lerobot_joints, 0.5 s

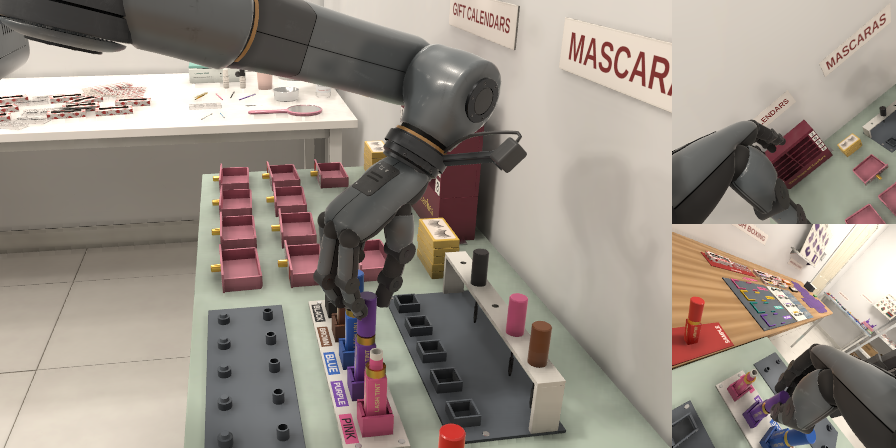R joints 70 56 -81 77 98 -109 -167, 546 -336 115, 0 0 -100, -93 -37 0, 14, tips 17 30 124, 25 60 125, 6 60 124, -13 41 66. L joints 67 62 -41 127 63 -98 70, 543 113 391, 0 0 -100, -100 0 0, 96, tips 17 13 122, 29 -106 123, 6 -107 125, -18 -107 121. Torso joints 716. Base. Camera 442 -925 448, 11 91 -39, 99 -12 0
{"right_j1.pos": 69.7, "right_j2.pos": 55.9, "right_j3.pos": -80.5, "right_j4.pos": 77.2, "right_j5.pos": 97.9, "right_j6.pos": -108.9, "right_j7.pos": -166.8, "right_grip.pos": 14, "right_thumb_x.pos": 16.6, "right_thumb_y.pos": 30.0, "right_thumb_z.pos": 123.9, "right_index_x.pos": 24.7, "right_index_y.pos": 60.2, "right_index_z.pos": 124.8, "right_middle_x.pos": 5.6, "right_middle_y.pos": 60.4, "right_middle_z.pos": 124.5, "right_ring_x.pos": -13.1, "right_ring_y.pos": 40.5, "right_ring_z.pos": 66.3, "left_j1.pos": 66.6, "left_j2.pos": 61.6, "left_j3.pos": -41.4, "left_j4.pos": 126.7, "left_j5.pos": 62.7, "left_j6.pos": -97.8, "left_j7.pos": 70.0, "left_grip.pos": 100, "left_thumb_x.pos": 16.9, "left_thumb_y.pos": 12.7, "left_thumb_z.pos": 122.0, "left_index_x.pos": 29.1, "left_index_y.pos": -106.0, "left_index_z.pos": 123.5, "left_middle_x.pos": 5.6, "left_middle_y.pos": -106.9, "left_middle_z.pos": 124.6, "left_ring_x.pos": -18.0, "left_ring_y.pos": -107.0, "left_ring_z.pos": 121.0, "t1.pos": 716.3, "forward.pos": 0.0, "left.pos": 0.0, "turn_left.pos": 0.0}

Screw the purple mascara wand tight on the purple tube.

{"right_j1.pos": 70.6, "right_j2.pos": 55.8, "right_j3.pos": -81.6, "right_j4.pos": 75.8, "right_j5.pos": 100.8, "right_j6.pos": -108.2, "right_j7.pos": -164.3, "right_grip.pos": 0, "right_thumb_x.pos": 18.0, "right_thumb_y.pos": 41.0, "right_thumb_z.pos": 121.3, "right_index_x.pos": 24.7, "right_index_y.pos": 57.2, "right_index_z.pos": 123.8, "right_middle_x.pos": 5.6, "right_middle_y.pos": 55.4, "right_middle_z.pos": 122.5, "right_ring_x.pos": -13.2, "right_ring_y.pos": 40.6, "right_ring_z.pos": 61.1, "left_j1.pos": 66.7, "left_j2.pos": 61.6, "left_j3.pos": -41.4, "left_j4.pos": 126.6, "left_j5.pos": 62.8, "left_j6.pos": -97.9, "left_j7.pos": 70.0, "left_grip.pos": 100, "left_thumb_x.pos": 16.9, "left_thumb_y.pos": 12.7, "left_thumb_z.pos": 122.0, "left_index_x.pos": 29.1, "left_index_y.pos": -106.0, "left_index_z.pos": 123.5, "left_middle_x.pos": 5.6, "left_middle_y.pos": -106.9, "left_middle_z.pos": 124.6, "left_ring_x.pos": -18.0, "left_ring_y.pos": -107.0, "left_ring_z.pos": 121.0, "t1.pos": 715.4, "forward.pos": -0.2, "left.pos": 0.0, "turn_left.pos": 0.0}
